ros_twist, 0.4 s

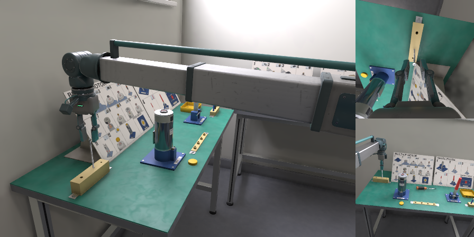R 971 -94 158, -3 0 -100, 98 20 -3, 26. Base. Camera 452 498 500, 33 -88 -35, -93 -35 2

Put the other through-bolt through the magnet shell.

twist: {linear: {x: 0.000, y: 0.000, z: 0.000}, angular: {x: 0.00, y: 0.00, z: 0.00}}
gripper: {position: 0.000}
cmd_vel: {linear: {x: 0.000, y: 0.000}, angular: {z: 0.000}}
